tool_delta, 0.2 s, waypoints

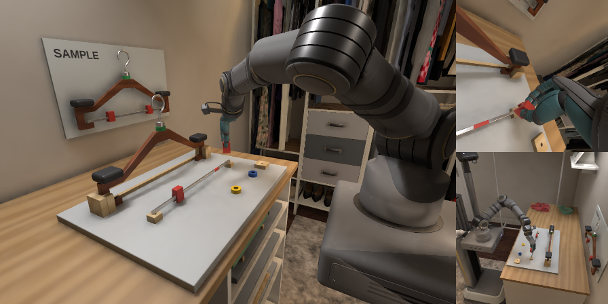R -9 217 711, 0 100 0, -12 0 99, 14, tips 13 25 104, 17 51 105, 4 51 105. Base. Camera 1166, 0 33 94, 100 0 0

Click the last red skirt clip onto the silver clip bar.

R520478488501500460487t501510497i500493498m500496498 B500500500
